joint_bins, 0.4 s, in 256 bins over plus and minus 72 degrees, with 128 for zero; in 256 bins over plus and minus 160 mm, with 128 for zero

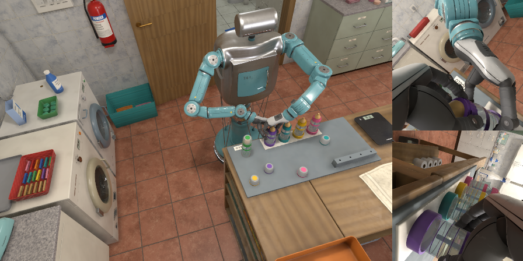R joints 46 41 -69 120 15 -35 -33, 487 -35 936, 87 12 -47, -15 99 -3, 43, tips 16 19 124, 18 77 126, 3 76 126. L joints 88 13 -83 71 109 -68 -52, 491 -35 988, -1 0 -100, 25 97 0, 30, tips 29 -24 123, 27 -69 125, 2 -71 125. Torso joints 321. Base. Camera 1248 -567 2063, -64 9 -76, 25 96 -9

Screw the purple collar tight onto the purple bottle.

128 128 128 128 129 129 128 75 127 128 128 129 127 127 128 128 128 128 126 129 125 129 125 123 11 126 128 129 128 127 130 129 130 128 128 128 128 128
